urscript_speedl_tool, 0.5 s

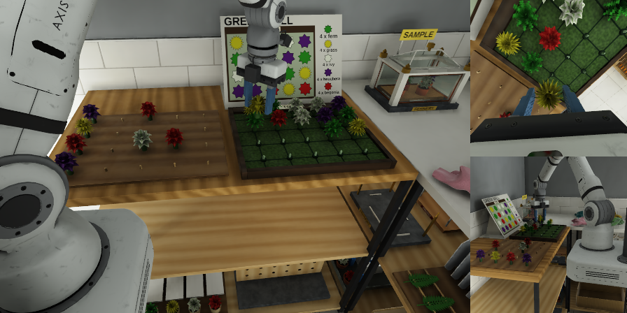R 65 359 665, 0 100 0, 79 0 -62, 52. Base. Camera 499, 1 62 78, 100 -2 0

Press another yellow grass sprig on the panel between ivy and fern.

speedl(in_tool([0.151, 0.165, 0.016, 0.00, 0.00, 0.00]), a=5)
rq_move(161)
set_base([0.000, 0.000, 0.000])
